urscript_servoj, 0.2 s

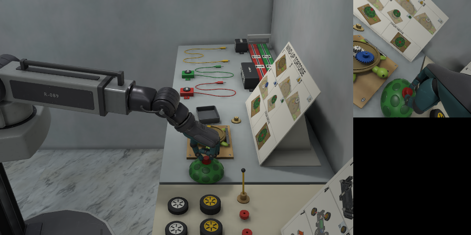R joints 22 85 45 8 -49 -13, 645 -207 63, 0 0 -100, 98 -22 0, 3, tips 15 31 122, 16 63 122, 7 36 86, -9 31 78, -18 32 70. Torso joints 585. Base. Camera 442 -1079 744, 11 85 -51, 99 -16 -5
servoj([0.3890, 1.4912, 0.045, 0.1369, -0.8595, -0.2241])
rq_move(247)
set_thumb([0.015, 0.031, 0.122])
set_index([0.016, 0.063, 0.122])
set_middle([0.007, 0.036, 0.086])
set_ring([-0.009, 0.031, 0.078])
set_little([-0.018, 0.032, 0.070])
set_torso([0.585])
set_base([0.000, 0.000, 0.0000])

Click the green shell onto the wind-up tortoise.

servoj([0.3843, 1.5458, 0.043, 0.1276, -0.9124, -0.2090])
rq_move(255)
set_thumb([0.016, 0.039, 0.120])
set_index([0.017, 0.056, 0.121])
set_middle([0.007, 0.034, 0.083])
set_ring([-0.009, 0.030, 0.074])
set_little([-0.017, 0.031, 0.066])
